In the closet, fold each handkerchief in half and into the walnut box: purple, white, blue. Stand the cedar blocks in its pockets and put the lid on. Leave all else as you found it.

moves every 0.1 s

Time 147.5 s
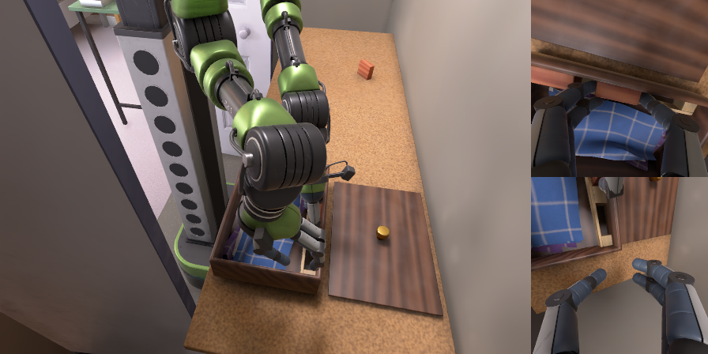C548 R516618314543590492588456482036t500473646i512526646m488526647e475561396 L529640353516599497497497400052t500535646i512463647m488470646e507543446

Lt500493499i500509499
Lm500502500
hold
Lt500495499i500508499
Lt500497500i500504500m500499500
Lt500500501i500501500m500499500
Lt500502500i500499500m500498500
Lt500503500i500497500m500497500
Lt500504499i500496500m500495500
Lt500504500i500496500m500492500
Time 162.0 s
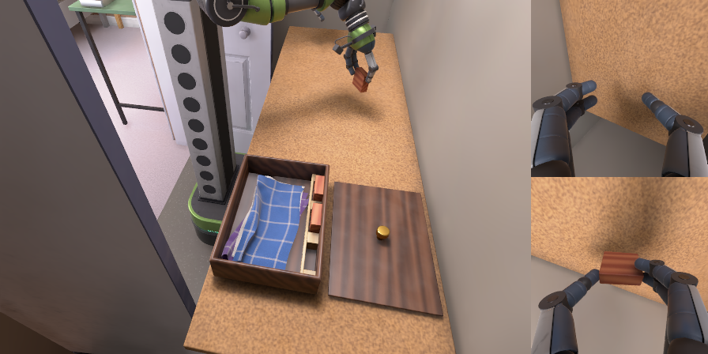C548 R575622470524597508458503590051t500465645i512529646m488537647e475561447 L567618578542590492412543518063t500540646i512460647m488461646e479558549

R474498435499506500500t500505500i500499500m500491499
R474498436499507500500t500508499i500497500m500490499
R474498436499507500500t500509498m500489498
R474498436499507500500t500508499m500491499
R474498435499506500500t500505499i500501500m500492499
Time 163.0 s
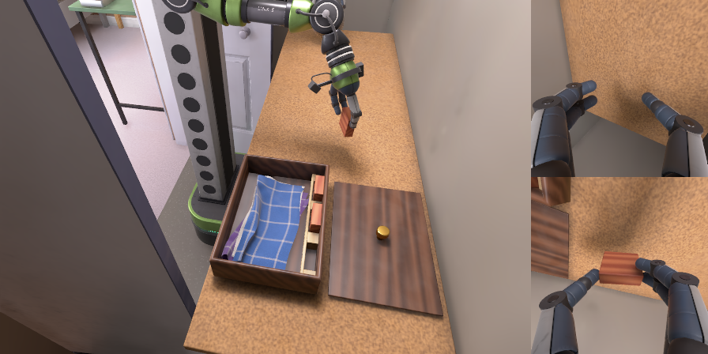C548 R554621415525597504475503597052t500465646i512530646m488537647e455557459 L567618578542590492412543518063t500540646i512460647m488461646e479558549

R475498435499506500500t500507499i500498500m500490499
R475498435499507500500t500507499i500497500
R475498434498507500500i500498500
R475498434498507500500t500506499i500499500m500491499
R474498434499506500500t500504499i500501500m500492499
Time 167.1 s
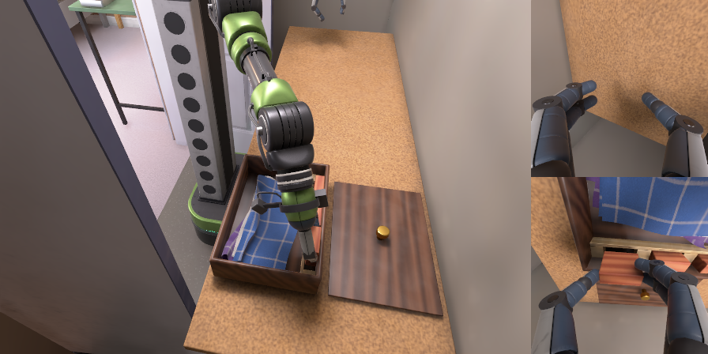C548 R524631331526597495503504600051t500465645i512529646m488537647e486559432 L567618578542590492412543518063t500540646i512460647m488461646e479558549

R500515500
R500517501
R500517501500500500500
R499516501
R499512501
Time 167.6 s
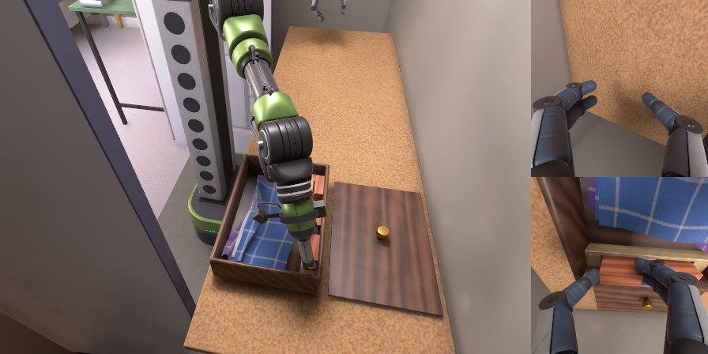C548 R524639330526597495503504600051t500465645i512529646m488537647e487559430 L567618578542590492412543518063t500540646i512460647m488461646e479558549

R499508501
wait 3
Rt500504500m500494499
Rt500501500m500498500
Rt500499500i500501500m500501500
Rt500498500i500503500m500502500
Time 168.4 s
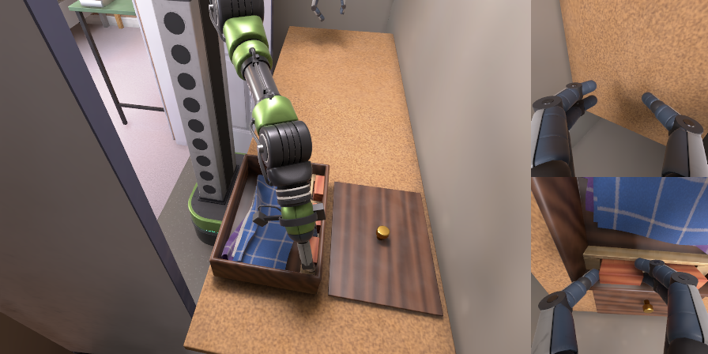C548 R524640331526597495503504600053t500464646i512529646m488538647e487559429 L567618578542590492412543518063t500540646i512460647m488461646e479558549

Rt500497500i500504500m500503500
Rt500496500i500505500m500504500
Ri500505500m500502500
Ri500507500m500499500
hold
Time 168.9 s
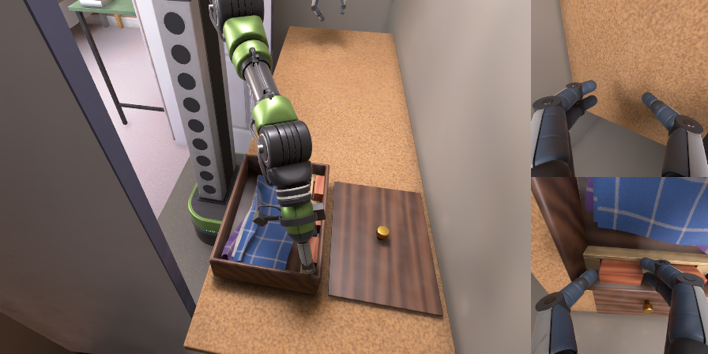C548 R524640331526597495503504600062t500460646i512537646m488541647e487559429 L567618578542590492412543518063t500540646i512460647m488461646e479558549

hold
R499498501
R499493501
R499488501
R500479503500500501500
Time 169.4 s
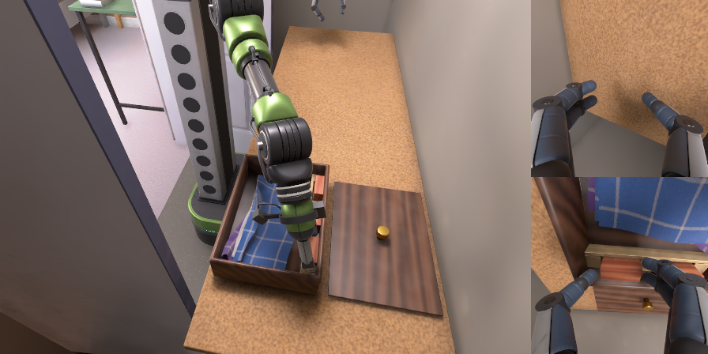C548 R524638331526597495503504600062t500460645i512539646m488540647e487559430 L567618578542590492412543518063t500540646i512460647m488461646e479558549

R501472506501500502500
R504469516501500505500
R507471527502500508500
R511478540502500513500
R513483547503500515500
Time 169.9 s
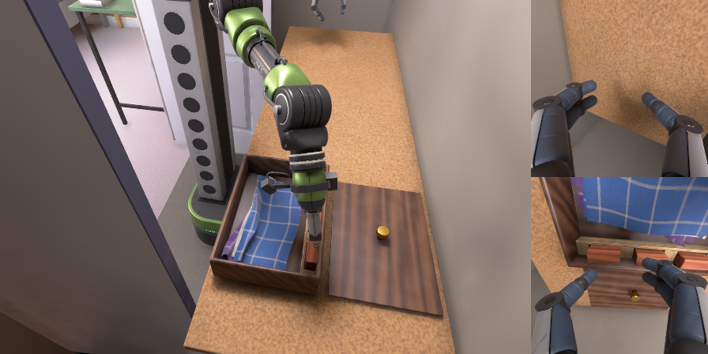C548 R527627340515599497502503600063t500460645i512539646m488540647e486560437 L567618578542590492412543518063t500540646i512460647m488461646e479558549

R513488546503500515500
R510491539503501513500
R506493525
R503495514501500505500
hold
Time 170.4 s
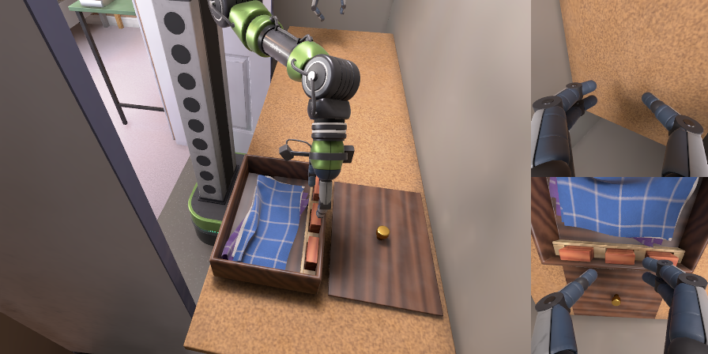C548 R530624353500600499503501600063t500460645i512539646m488540647e485561444 L567618578542590492412543518063t500540646i512460647m488461646e479558549

hold
R499499501
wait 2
R507501499t500505500i500495501m500495500
R517503497
R533507494t500505500i500495500m500495500
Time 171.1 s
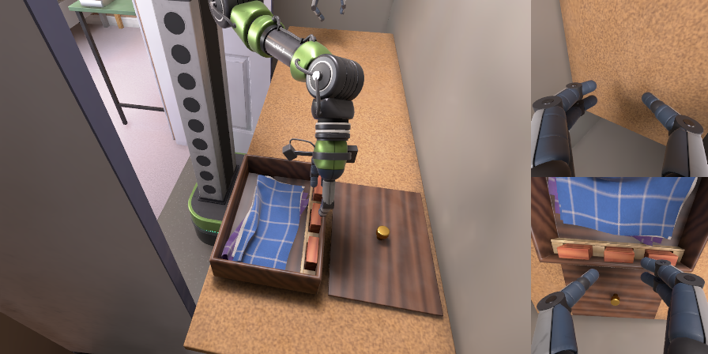C548 R532624353500600500502500600056t500463646i512536647m488536647e486561443 L567618578542590492412543518063t500540646i512460647m488461646e479558549

R547509491i500498500
R557512489t500508499i500494499m500494499
R562514488t500503500i500497500m500497500
R560517489500501499500t500499500i500500501m500499500
R553519490i500502500m500502500
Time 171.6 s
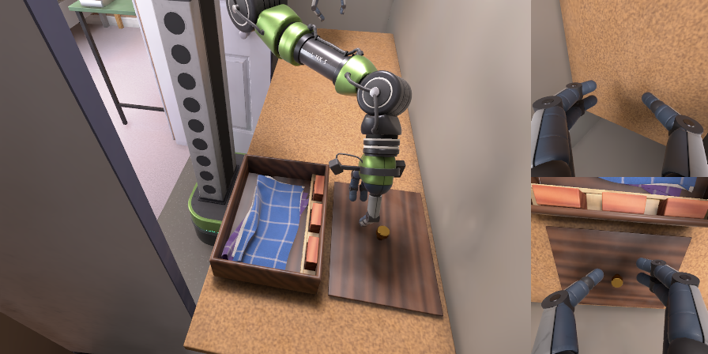C548 R555630348499600500503500600046t500468645i512532647m488532647e499557429 L568618578542590492412543518063t500540646i512460647m488461646e479558549

R541519493500500499500
R529518495m500501500
R517514498
R508509499
hold
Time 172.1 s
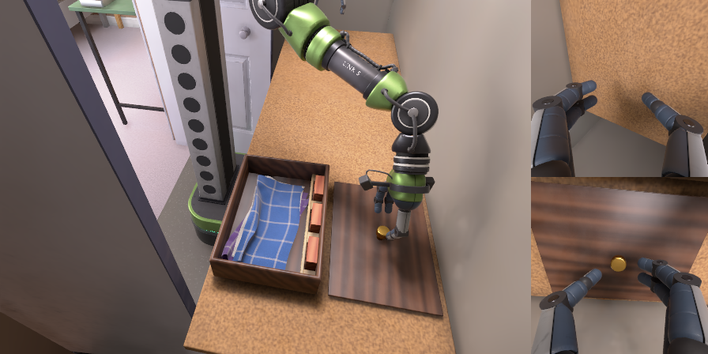C548 R568637346500600500503500600050t500466645i512533646m488533647e510552421 L567618578542590492412543518063t500540646i512460647m488461646e479558549

R500501501
hold
hold
hold
R499502500t500501500m500499500
R499505499t500505499i500496499m500496499
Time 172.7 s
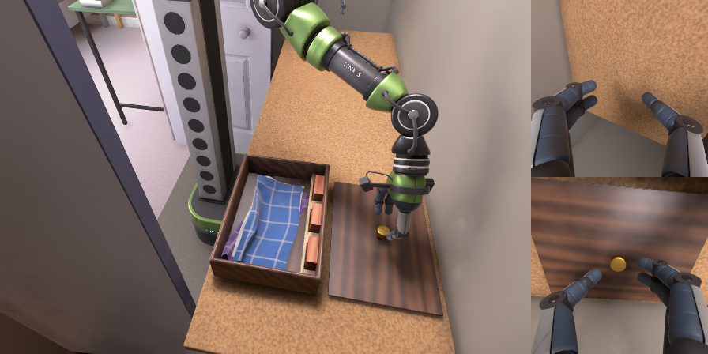C548 R568638346500600500503500600049t500466645i512533646m488533647e511552421 L567618578542590492412543518063t500540646i512460647m488461646e479558549

R499510499t500503500i500497500m500497500
R499513498t500504500i500497500m500497500
R499516499t500509498i500493499m500493499
R499516500t500502500i500499500m500499500
R499512500t500498501i500500501
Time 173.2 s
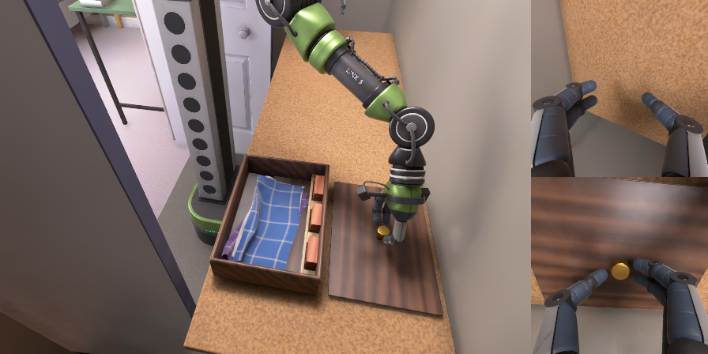C548 R568644345500600500503500600036t500474644i512527646m488527646e513549417 L567618578542590492412543518063t500540646i512460647m488461646e479558549

R499507500i500502501
R499503501
R499501501
hold
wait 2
Rt500505500i500495500m500496500
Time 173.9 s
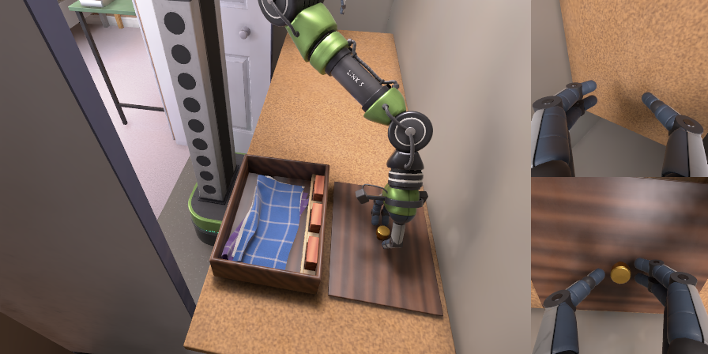C548 R568646345500600500503500600041t500470646i512529646m488529646e514548416 L567618578542590492412543518063t500540646i512460647m488461646e479558549

hold
Rt500505500i500495500m500496500
Rt500505500i500495500m500496500
Rt500505500i500495500m500496500
Rt500505500i500495500m500496500
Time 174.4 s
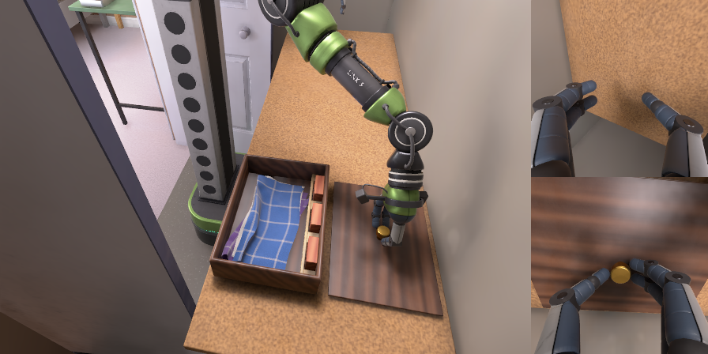C548 R568646345500600500503500600027t500478646i512521646m488523646e514548416 L567618578542590492412543518063t500540646i512460647m488461646e479558549

Rt500505500i500495500m500496500
Rt500505500i500495500m500496500
Rt500500499i500501500m500496501
Rt500500499i500500499m500496500
Rt500507498i500495498m500497499
Rt500518494i500486496m500490496
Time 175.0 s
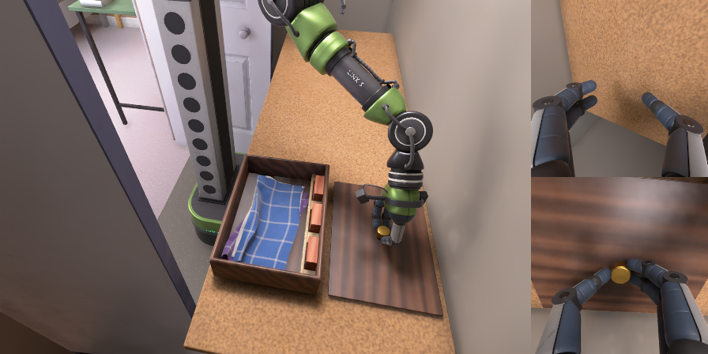C548 R568646345500600500503500600020t500481645i512519646m488518647e514548416 L567618578542590492412543518063t500540646i512460647m488461646e479558549

Rt500523490i500482494m500486494
Rm500486494
R499496501
R499492502
R499484501t500520491
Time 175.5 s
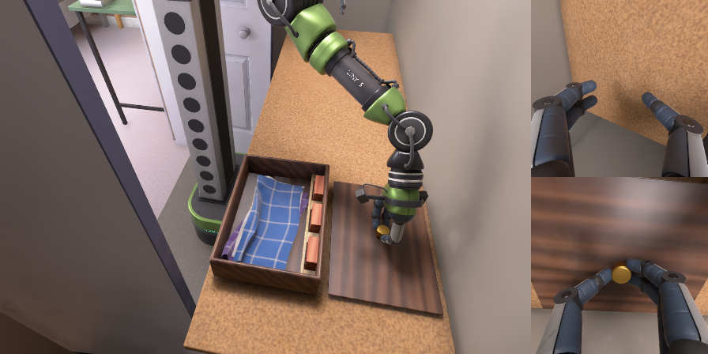C548 R568645345500600500503500600017t500483645i512518646m488517646e514549417 L568618578542590492412543518063t500540646i512460647m488461646e479558549

R500472501t500523489i500481492m500484493
R499461501t500525487i500478491m500481492
R499450501t500527486i500476490m500479491
R494448502
R487452504
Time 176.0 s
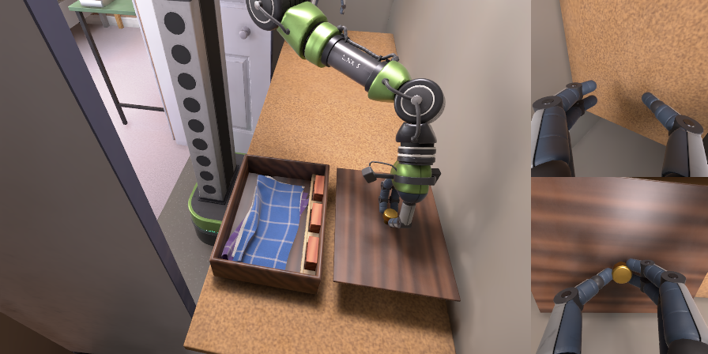C548 R567628345500600500503500600016t500484644i512518647m488517646e508553422 L567618578542590492412543518063t500540646i512460647m488461646e479558548

R473464506
R459477509
R446488512
R438494513
R434497514
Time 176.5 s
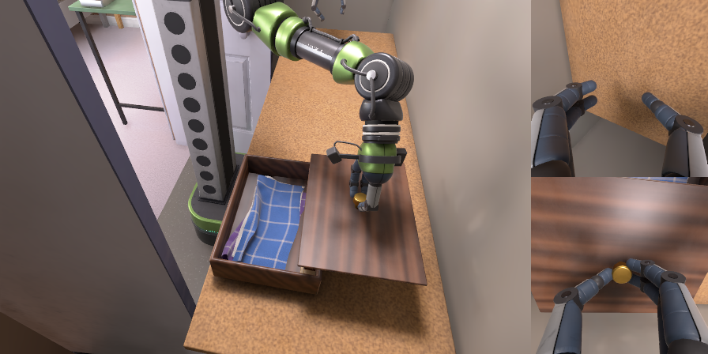C548 R548621349501600500503500600016t500484644i512518647m488517646e495558432 L567618578542590492412543518063t500540646i512460647m488461646e479558549

R433499515
R434500515
R435500514
R439500513
R445502512 L499500501
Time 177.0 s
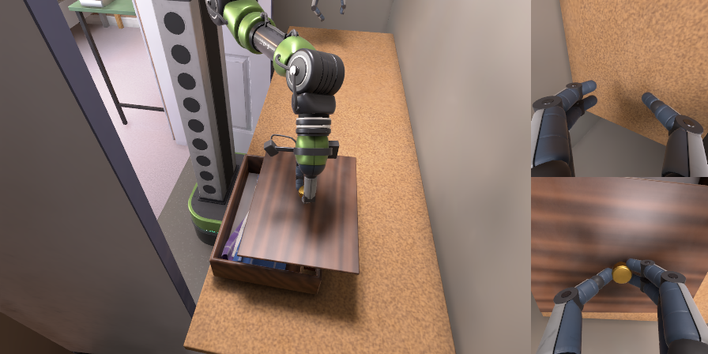C548 R521622354501600500503500600016t500484644i512518647m488517646e482561447 L567618578542590492412543518063t500540646i512460647m488461646e479558549

R454504510
R465506508
R477505505
R487505503
R493502502
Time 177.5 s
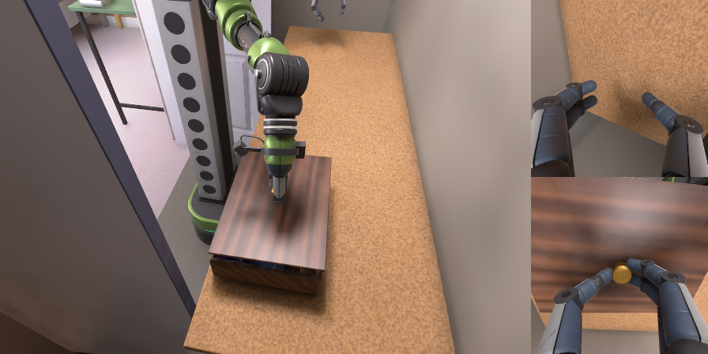C548 R509625356500600500503500600016t500484644i512518647m488517646e479561454 L567618578542590492412543518063t500540646i512460647m488461646e479558549

hold
R499499501
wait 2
Rt500526487i500476489m500478490
hold
R499499501501500500500
R499501500
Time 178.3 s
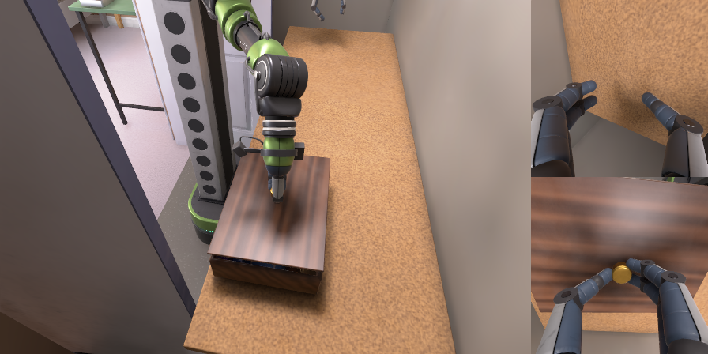C548 R508625356500600501503499600016t500484644i512518647m488517646e479561455 L567618578542590492412543518063t500540646i512460647m488461646e479558549

R499503500502500501500
R500505500503500501500
R500506500503500501500
R500506500
R500506500
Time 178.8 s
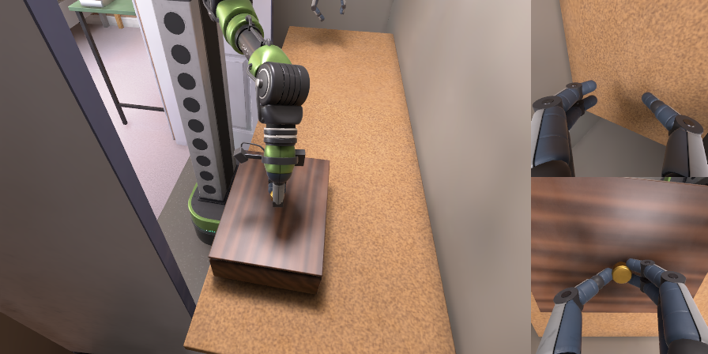C548 R509628356499600504503496600016t500484644i512518647m488517646e480561452 L567618578542590492412543518063t500540646i512460647m488461646e479558549

R499505500
R499504501
R499502501
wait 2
R499500501t500520492i500481493m500483493
Rt500507498i500493498m500494498
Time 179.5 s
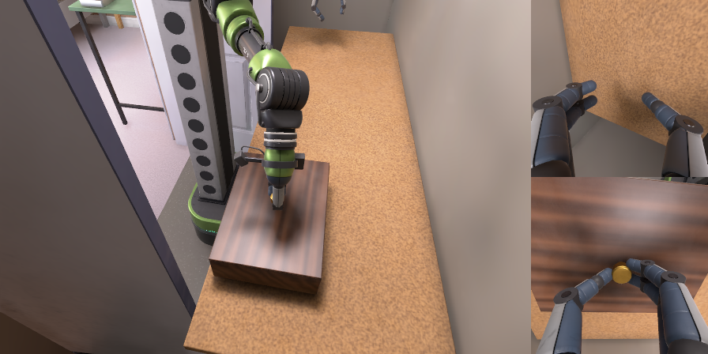C548 R509630356499600504503496600017t500484645i512518647m488517646e480561452 L567618578542590492412543518063t500540646i512460647m488461646e479558549

Rt500499500i500501500m500501500
Rt500498500i500502500m500502500
Rt500497500i500503500m500503500
Rt500497500i500504500m500504500
Rt500487500i500512500m500513500
Rt500484500i500514500m500515500
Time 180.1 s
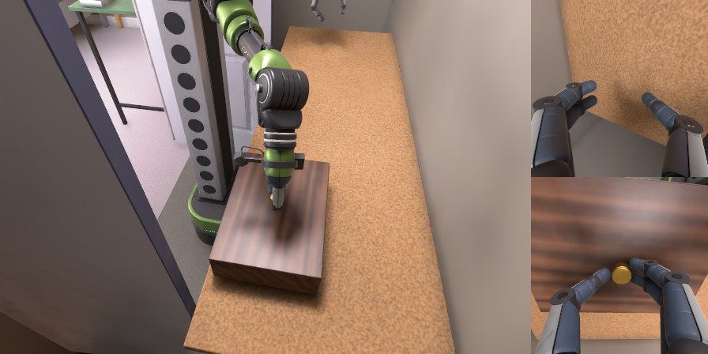C548 R508630356499600504503496600030t500477645i512524647m488524646e480561452 L567618578542590492412543518063t500540646i512460647m488461646e479558549

Rm500511500
hold
hold
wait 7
R500499500
R500495501
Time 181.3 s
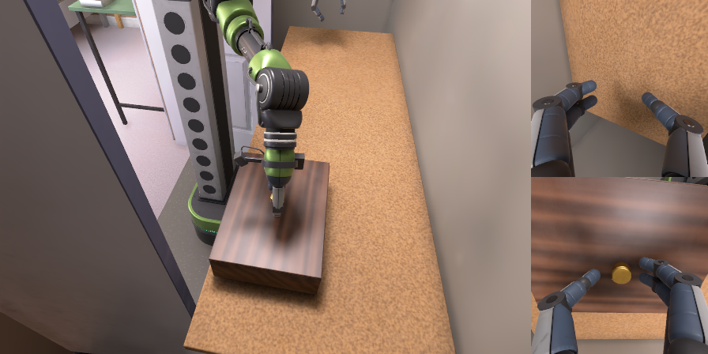C548 R509630356499600504503496600054t500464645i512535647m488535646e480561452 L567618578542590492412543518063t500540646i512460647m488461646e479558549

R500491501
R499484501
R499477500
R499469500
R500462500
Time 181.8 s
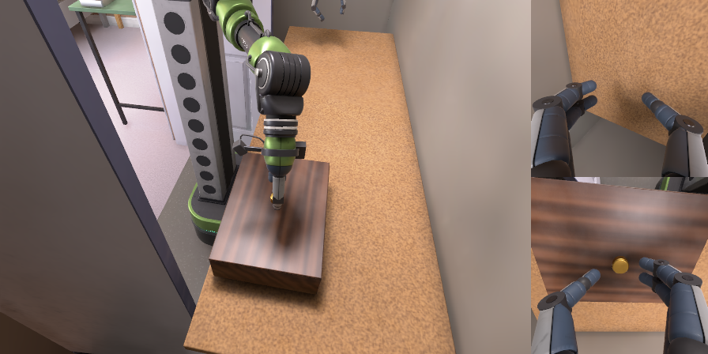C548 R508622356499600504503496600054t500464645i512535647m488535646e480561452 L567618578542590492412543518063t500540646i512460647m488461646e479558549

R500457501
R500456501
R499463501
R499472500
R499484500
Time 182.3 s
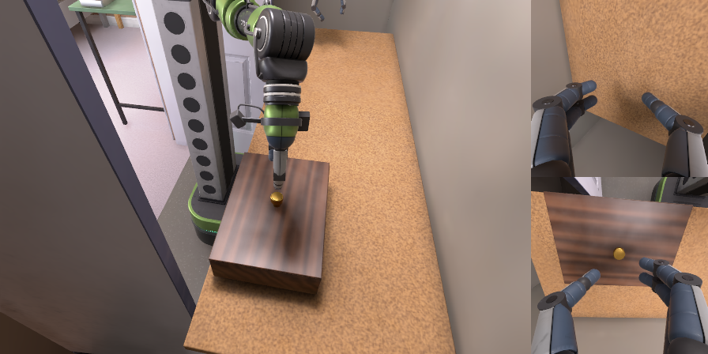C548 R509606356499600504503496600054t500464645i512535647m488535646e480561452 L567618578542590492412543518063t500540646i512460647m488461646e479558549

R499491500
hold
hold
hold
hold
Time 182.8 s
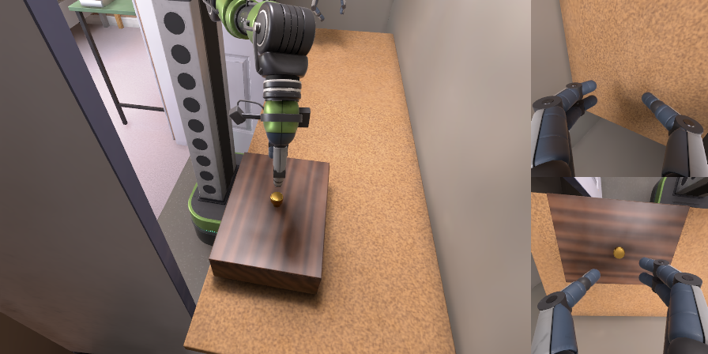C548 R508605356499600504503496600054t500464645i512535647m488535646e480561452 L567618578542590492412543518063t500540646i512460647m488461646e479558549

hold
hold
hold
hold
hold
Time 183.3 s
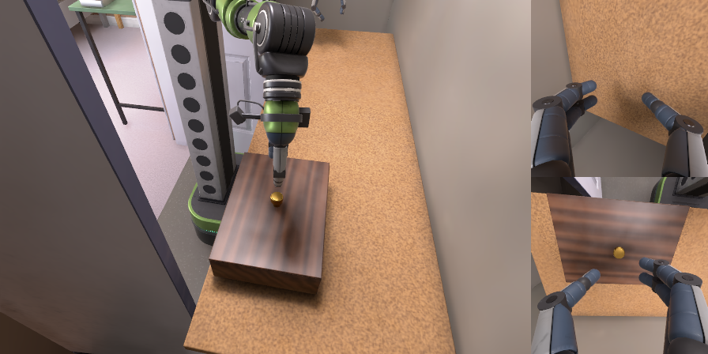C548 R508605356499600504503496600054t500464645i512535647m488535646e480561452 L567618578542590492412543518063t500540646i512460647m488461646e479558549

done
